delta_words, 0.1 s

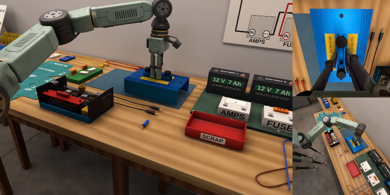R 55 315 840, 0 100 0, -44 0 -90, 22. Base. Camera 1209, 1 45 89, 100 -3 0

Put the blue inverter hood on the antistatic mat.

R left 1 down 7 close 22
